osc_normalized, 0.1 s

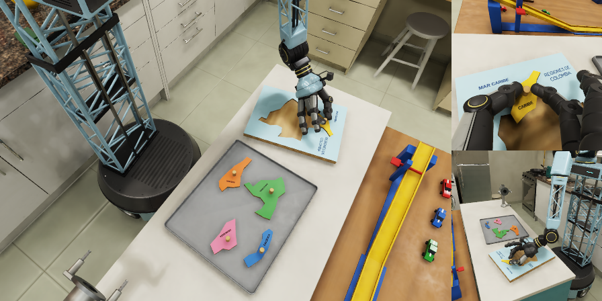R 816 215 851, 70 -36 -61, -35 -92 14, 13, tips 0 -19 176, 30 95 177, 0 17 178, -30 95 177. Camera 779 -567 1698, -23 48 -85, 90 44 0

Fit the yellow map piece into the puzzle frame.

[0.000, 0.000, 0.000, 0.000, 0.000, 0.000, 0.68, 0.000, 0.000, 0.000, 0.000, 0.047, -0.025, 0.000, 0.000, 0.000, 0.000, 0.047, -0.025]
